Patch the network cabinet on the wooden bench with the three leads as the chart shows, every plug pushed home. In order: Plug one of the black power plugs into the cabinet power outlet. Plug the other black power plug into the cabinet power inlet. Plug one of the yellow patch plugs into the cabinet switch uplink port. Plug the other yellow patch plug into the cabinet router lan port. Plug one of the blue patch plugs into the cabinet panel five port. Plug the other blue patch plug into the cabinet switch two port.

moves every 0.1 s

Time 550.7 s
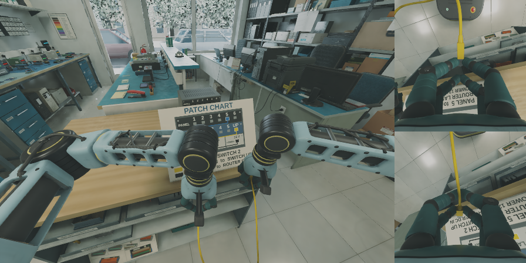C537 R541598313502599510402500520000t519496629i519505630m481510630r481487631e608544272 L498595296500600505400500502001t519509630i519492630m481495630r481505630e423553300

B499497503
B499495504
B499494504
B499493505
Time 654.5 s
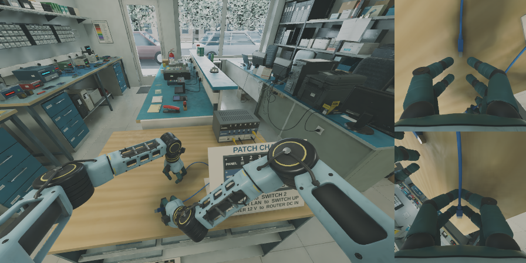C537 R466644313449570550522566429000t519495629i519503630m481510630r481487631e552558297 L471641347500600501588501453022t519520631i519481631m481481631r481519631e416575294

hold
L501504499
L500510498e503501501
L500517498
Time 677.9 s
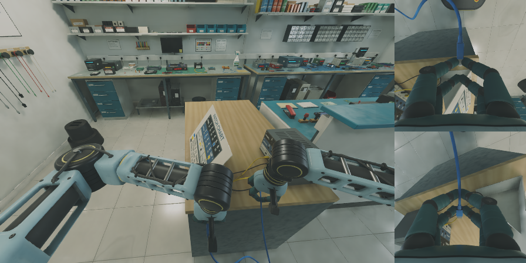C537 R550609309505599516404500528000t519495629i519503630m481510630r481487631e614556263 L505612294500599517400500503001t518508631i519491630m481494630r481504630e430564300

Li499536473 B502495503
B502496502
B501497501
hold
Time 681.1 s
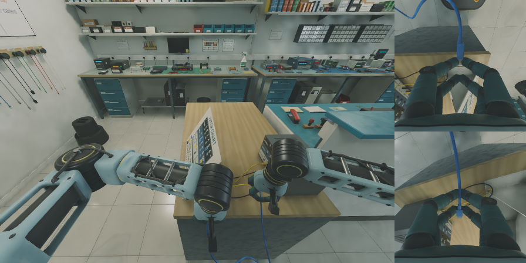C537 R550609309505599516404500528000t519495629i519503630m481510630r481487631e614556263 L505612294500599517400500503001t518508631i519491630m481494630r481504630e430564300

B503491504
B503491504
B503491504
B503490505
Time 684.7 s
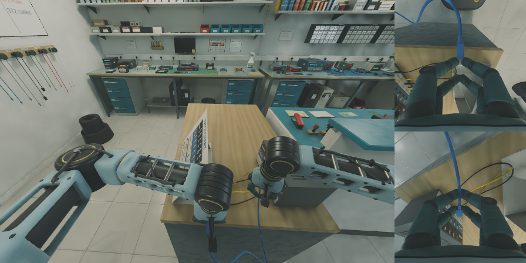C537 R552611313510598515412501548000t519495629i519503630m481510630r481487631e613557266 L505612294500599517400500503001t518508631i519491630m481494630r481504630e430564300

R506506516502524498500
R506506516502524498500
R506506516502525498500 L500500499
R505506517502525498500 L502501499499500499500
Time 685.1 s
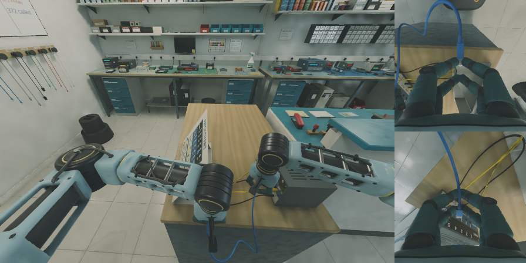C537 R554613319516598513429502571000t519495629i519503630m481510630r481487631e610558270 L505612294500599517400500503001t518508631i519491630m481494630r481504630e430564300

R506506517502525498500 L506502500499499498500
R506506517502525498500 L510503500498499497500
R506505517501525498500e490501512 L512503501498499496500
R506505517501525498500e488501513 L513503501498499496500
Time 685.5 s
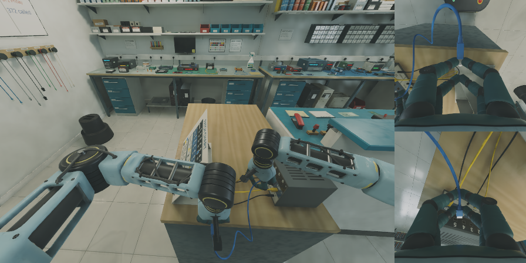C537 R557615325521597509453503588000t519495629i519503630m481510630r481487631e607560274 L509613294503599515400503502001t518508631i519491630m481494630r481504630e432565300

R506505517502524498500e489501512 L513503501498499496500
R505506517502524498500e488502512 L513504501498499496500
R506506517502524498500 L514504501498499496500
R506506516502525498500 L514504501498499495500
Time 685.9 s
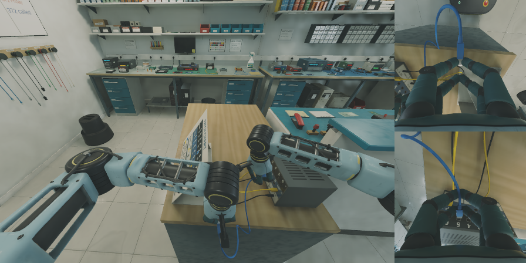C537 R559618331525597503479502598000t519495629i519503630m481510630r481487631e603560278 L514614295507599512400507500001t518508631i519491630m481494630r481504630e434566300

R507506515502523498500 L514504501498498496500
R509506513502521498500 L514504501498498496500
R512508510501515498500 L513503501498499496500
R515509505501510499500 L512503501499499496500
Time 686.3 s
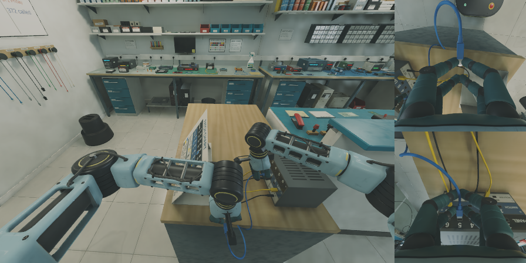C537 R563620335528596498502501600000t519495629i519503630m481510630r481487631e600562280 L518616295511599510401511498001t518508631i519491630m481494630r481504630e437568299

R514508502 L510503500499499496500
R511506499 L507502500
R507503499
hold
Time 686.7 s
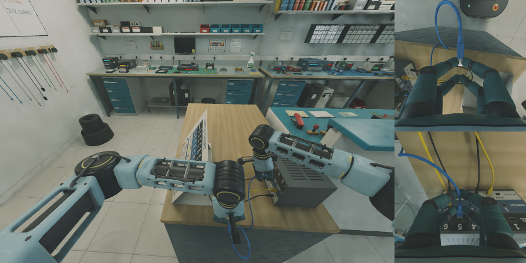C537 R567623335528596498505501600000t519495629i519503630m481510630r481487631e601563279 L521617296513599509401514498001t518508631i519491630m481494630r481504630e438569299

hold
hold
hold
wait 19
R501498498
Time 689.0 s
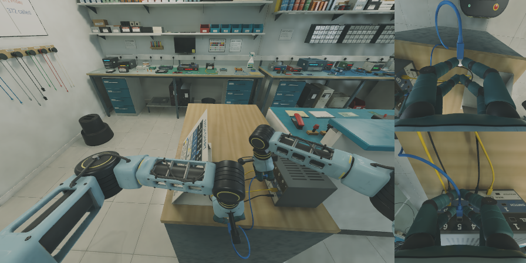C537 R567623335528596498505501600000t519495629i519503630m481510630r481487631e602563279 L521617296513599509401514498001t518508631i519491630m481494630r481504630e438569299

R503498498
R505498498
R505499499
R505499499
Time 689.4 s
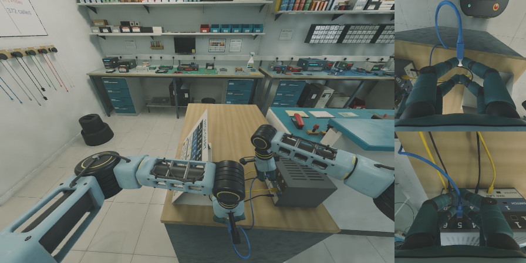C537 R569623335528596498504501600000t519495629i519503630m481510630r481487631e603562278 L521617296513599509401514498001t518508631i519491630m481494630r481504630e438569299

R505499499
R506499498
R506499498
hold
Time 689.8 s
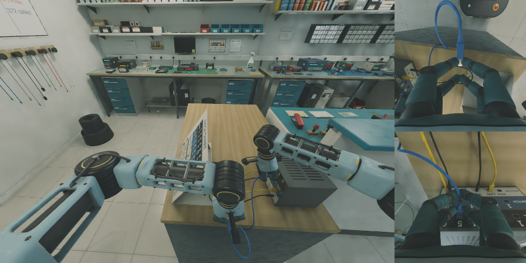C537 R571622335528596498504501600000t519495629i519503630m481510630r481487631e604562277 L521617296513599509401514498001t518508631i519491630m481494630r481504630e438569299

hold
R501499499
hold
hold
hold
R500499499
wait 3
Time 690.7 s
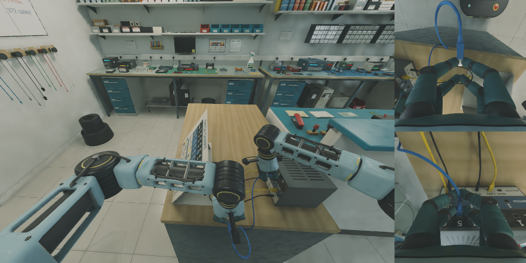C537 R571622335528596498504501600000t519495629i519503630m481510630r481487631e604562277 L521617296514599509401514498001t518508631i519491630m481494630r481504630e438569299

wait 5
R502500499
R505500498
R507500498
R509500498
R509500498
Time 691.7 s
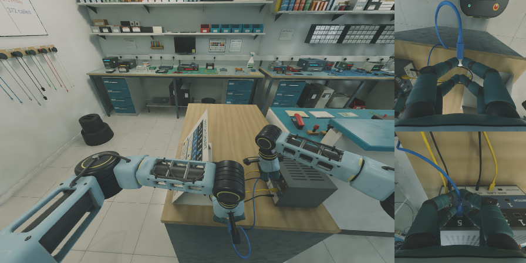C537 R572623335527596498504501600000t519495629i519503630m481510630r481487631e605562276 L521617296514599509401514498001t518508631i519491630m481494630r481504630e438569299

R510500498
hold
hold
hold
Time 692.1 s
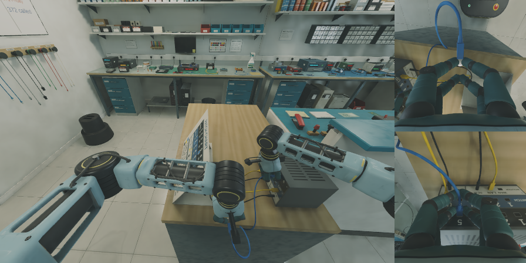C537 R574622335527596498504501600000t519495629i519503630m481510630r481487631e606562275 L521617296514599509401514498001t518508631i519491630m481494630r481504630e439569299

hold
R509501499
R510501498
R511501498
hold
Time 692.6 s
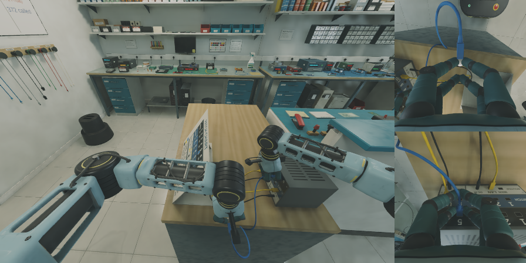C537 R574623335528596498504501600000t519495629i519503630m481510630r481487631e607562275 L521617296514599509401514498001t518508631i519491630m481494630r481504630e439569299

hold
hold
R504500499
R502499499
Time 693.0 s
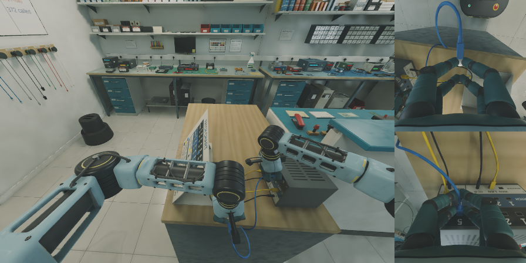C537 R574623335527596498504501600000t519495629i519503630m481510630r481487631e607562275 L521617295514599509401514498001t518508631i519491630m481494630r481504630e439569299

R499499499
R497498499
hold
hold
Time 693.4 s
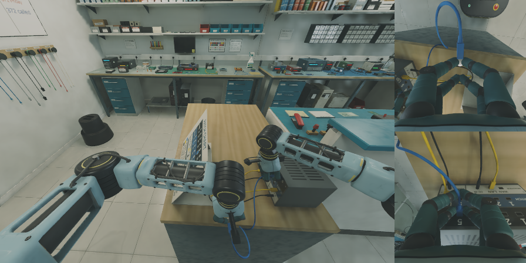C537 R573623335528596498504501600000t519495629i519503630m481510630r481487631e605562276 L521617296513599509401514498001t518508631i519491630m481494630r481504630e438569299

hold
Rt500528479i500459460m500458463 L499499499500500499500
Rt500520487i500468474m500466476r500536475 L500498500500499498500
Rt500502497i500493493m500488493r500514493 L502498500500499497500
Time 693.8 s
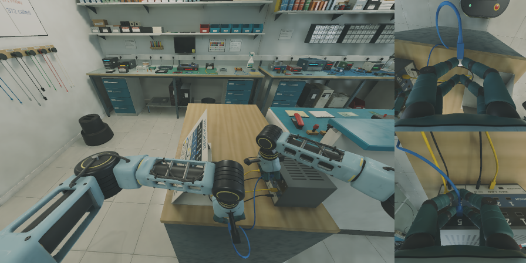C537 R573623335528596498504501600000t519494629i519504630m481510630r481487631e604562276 L521617296515598509401515497001t518508631i519491630m481494630r481504630e437569299

Rt500488502i500513501m500507501r500496500 L504497501500498496500
R498497499t500486502i500516501m500510501r500493500 L506496501500498495500
R497495499t500486502m500510501r500493500 L506496502500497494500
R495487499t500493501 L507496502499497494500
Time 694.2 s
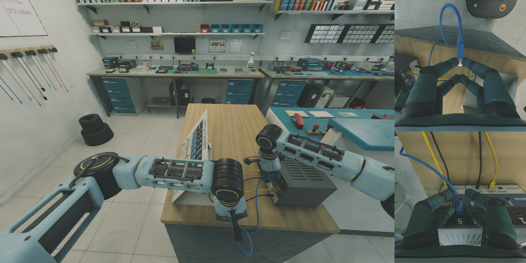C537 R572622335528596498505501600021t519480631i519517631m481519631r481481631e605562276 L524616297520598510402520494001t518508631i519491630m481494630r481504630e437570299

R494478499500499500500t500499500m500502500r500498500 L507496502499497494500
R492471499501496500500 L507496502500498494500
R492469499503493500500r500501500 L507496502500498494500
R493474498505487501500 L507496502500498494500
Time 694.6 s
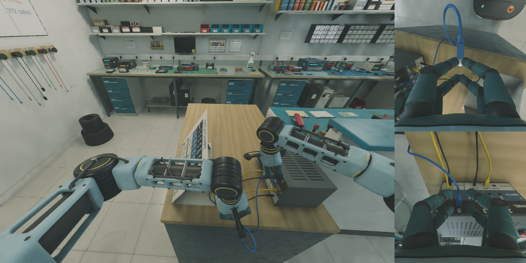C537 R570613335527596502499499600023t519480631i519519631m481520631r481480631e605560276 L526614298526596510404526492001t518508631i519491630m481494630r481504630e437571299

R496481498507482501500 L506496502500497494500
R498488497508479502500 L507496502500497494500
R500491497509477502500 L507496502500497494500
R499493495509477502500 L507496502500497494500
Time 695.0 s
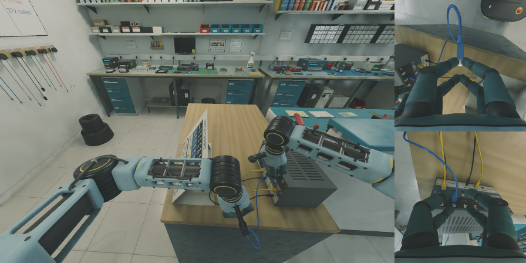C537 R570609335523596517476489596023t519480631i519519631m481520631r481480631e609558271 L529613299532594510406533488001t518508631i519491630m481494630r481504630e436572299

R500493493509476502500 L506496502501497493500
R499493489509476503500 L506496502501497493500
R499493486508476505500 L506496502501498494500
R498493484508477506500 L507496502500498494500
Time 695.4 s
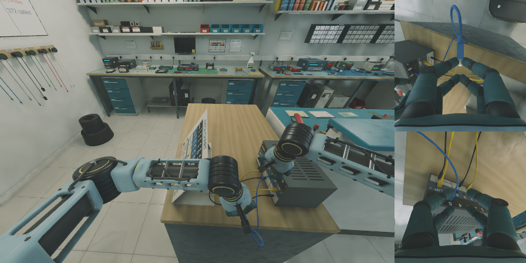C537 R569607332513594532451478584023t519480631i519520631m481520631r481480631e615558262 L532612300538592512409539486001t518508631i519491630m481494630r481504630e436573298

R499493483507477506500 L507496502500497494500i501536474
R499493483508477505500 L507496502500497494500i501536474
R499492482507476505500 L506496503500497494500i501536474
R498492482507476506500 L507496502501498494500i501536474
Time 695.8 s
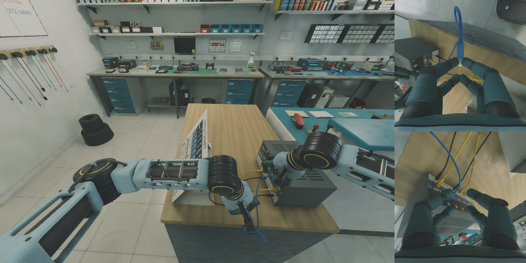C537 R569604327497591541432468566023t519480631i519520631m481520631r481480631e621556249 L535611301544589513413545483001t518508631i519491630m481494630r481504630e435574298

R498492481507476507500 L507496502501497494500i501536474
R498493479506477508500 L507496502501497494500i501536474
R498493477505477508500 L507496502501497494500i501536474
R498493476504476508500 L506496502501498494500i501536474
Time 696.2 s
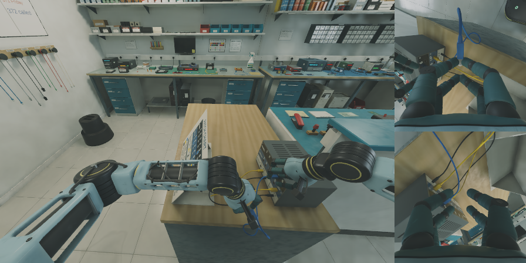C537 R568602320478587544420458543023t519480631i519520631m481520631r481480631e623554235 L537610302549586515416551480001t518508631i519491630m481494630r481504630e435576298

R498493477504476509500 L506496502501497494500i501536474
R498493477504476509500 L507496502500497494500i501536474
R498493476504476509500e499499471 L507496502501497494500i501536474
R498493474504476509500 L507496502501498494500i501536474
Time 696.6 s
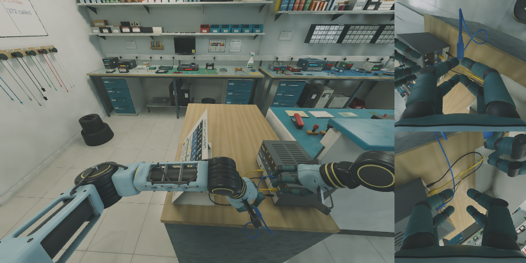C537 R567600312458582539416449518023t519480631i519520631m481520631r481480631e623552223 L540608303554582517420557478001t518508631i519491630m481494630r481504630e435577297

R497493471503476509500 L507496502501498493500i501536474
R496493468502476510500 L506496502501497494500i501536474
R495493465501476510500 L506496502501497494500i501536474
R495493463500476510500 L506496502501497494500i501536474
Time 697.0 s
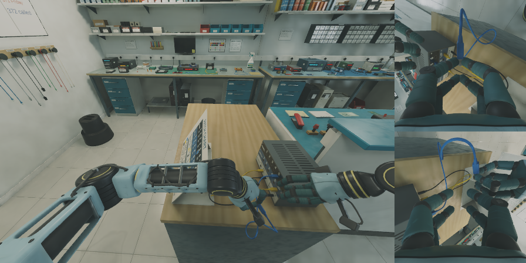C537 R566597302441575528420440494023t519480631i519520631m481520631r481480631e622552215 L543607304559579520425562476001t518508631i519491630m481494630r481504630e435578297

R495495462499476510500 L507496502501497494500i501536474
R490500467499479509500 L507496502501497494500i501536474
R485506473499482507500 L506496501501498494500i501536474
R482510483499488505500 L505497501501498495500i501536474
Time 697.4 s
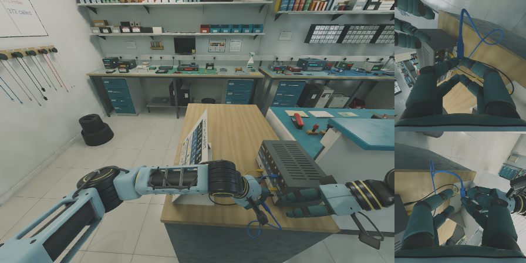C537 R562598292429569513430433477023t519480631i519520631m481520631r481480631e621552211 L545606305563574522430567475001t518508631i519491630m481494630r481504630e435580296

R483512491 L503498501i501536474
R488508496 L501499500501499498500i502536474
R493505498500499500500 Li502536474
Li502536474
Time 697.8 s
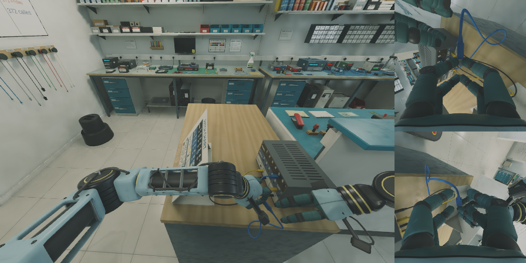C537 R559601290427568510432431474023t519480631i519520631m481520631r481480631e621552212 L546606306565573523432569475001t518508631i519491630m481494630r481504630e436581296

Li502536474
R499499499 L499499499i502536474
Li502536474
R498500500 Li502536474
R496503500500499501500 Li502536474
R493507500501498501500 Li502536474
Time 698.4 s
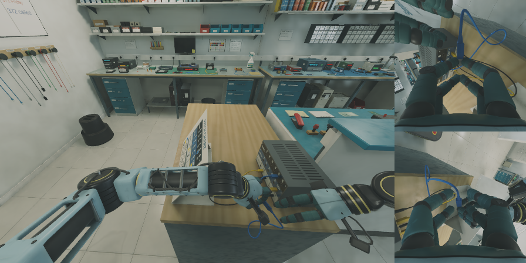C537 R558601290428568510432431474023t519480631i519520631m481520631r481480631e622552213 L546605306565573523432569475001t518508631i519491630m481494630r481504630e436581296

R490510501501498502500 Li502536474
R488511501 Li502536474
R488511501500499501500 Li502536474
R489509500 Li502536474
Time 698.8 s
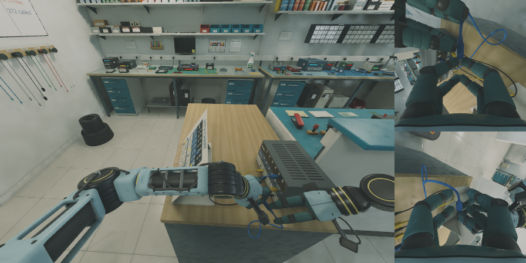C537 R555604291426567509434430472023t519480631i519520631m481520631r481480631e622553216 L546605306565573524432569475001t518508631i519491630m481494630r481504630e436581296

R491507500 Li502536474
R493505499 Li502536474
Li502536474
Li502536474
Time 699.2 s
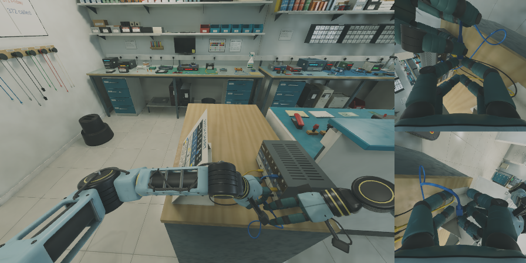C537 R553607291426566508434430472023t519480631i519520631m481520631r481480631e623553218 L546605306565573524432569475001t518508631i519491630m481494630r481504630e436581296

Li502536474
Li502536474
Li502536474
Rt500505500i500495500m500495500r500504500 Li502536474
Li502536474
Rm500495500r500504500 Li502536474
Rt500505500i500495500m500495500r500504500 Li502536474
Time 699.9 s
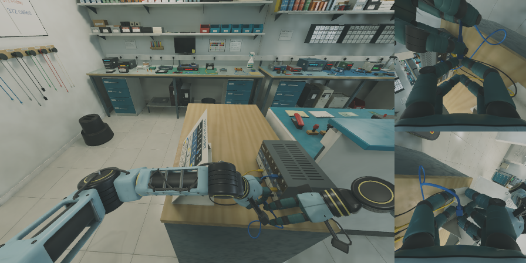C537 R553607291426567508434430472015t519485631i519515631m481516631r481484631e623553218 L546605306565573523432569475001t518508631i519491630m481494630r481504630e436581296

Rt500504500i500495500m500495500r500504500 Li502536474
Rt500505500i500495500m500495500r500504500 Li502536474
Rt500505500i500495500m500497500r500499500 Li502536474
Rt500505500i500495500m500500499r500499500 Li502536474
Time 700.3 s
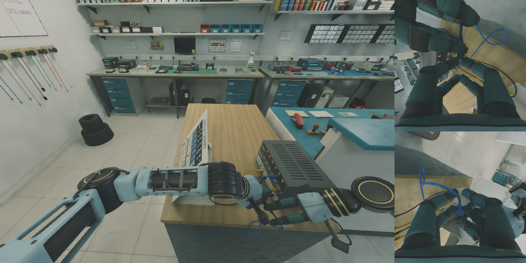C537 R553607291426567508434430472004t519490631i519510631m481513632r481485631e623553218 L546605306565573523432569475001t518508631i519491630m481494630r481504630e436581296

Rt500505500i500495500m500500499 Li502536474
Rt500505500i500495500 Li502536474
Rt500505500i500495500 Li502536474
Rt500506500i500494500 Li502536474
Rt500506499i500493499 Li502536474
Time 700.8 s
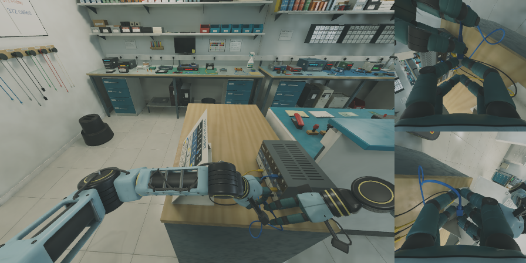C537 R553607291426567508434430472000t519495633i519507633m481513631r481484631e623553218 L546605306565573523432569475001t518508631i519491630m481494630r481504630e436581296

Rt500510495i500485492m500487495r500514495 Li502536474
Rt500522486i500467478m500469483r500532483 Li502536474
Rt500532475i500455459m500457466r500544467 Li502536474
Rt500534473i500453454m500455461r500545462 Li502536474
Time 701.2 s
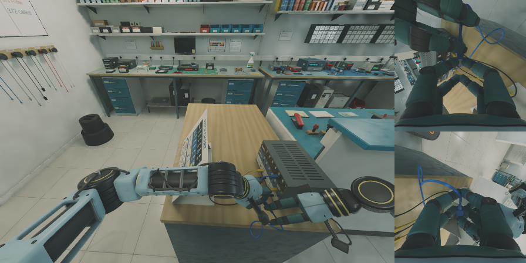C537 R553607291426567508434430472000t519497631i519506632m481511630r481488630e623553218 L546605306565573523432569475001t519508631i519491630m481494630r481504630e436581296

Rr500545462 Li502536474
Ri500453453 Li502536474
Li502536474
Li502536474
Li502536474
Li502536474
Lt499478487i502536473
Li502536473
Li502536474
R499499499 Li502536474
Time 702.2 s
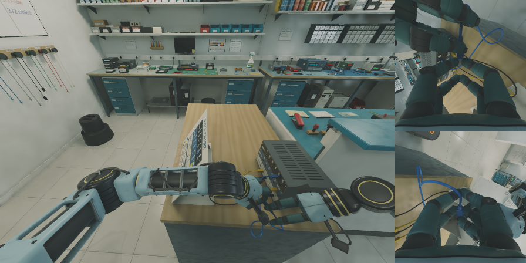C537 R553607291426567508434430472000t519498631i519506632m481511630r481488630e623553218 L546605306565573523432569474001t518508631i519491630m481494630r481504630e436581296

Lt500484492i502527483m500523485r500477485
Lt500495498i501509496m500507496r500493496
Lt500501500i500499500m500499500r500501500
Lt500503500i500497500m500497500r500503500
Lt500505500i500495500m500494500r500506500
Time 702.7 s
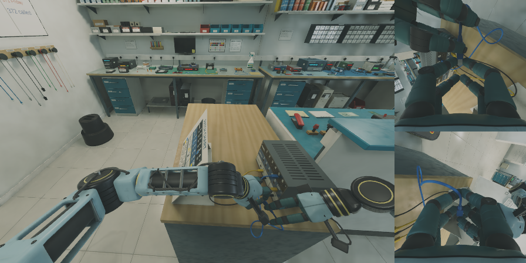C537 R553607291426567508434430472000t519498631i519506632m481511630r481488630e623553218 L546605306565573523432569475007t518511631i519488631m481492630r481507630e436581296

Lt501511500i500489500m500490501r500512501
Lt501509500m500490501
Lt501505500i500495500r500509501
Lt500501500m500496500
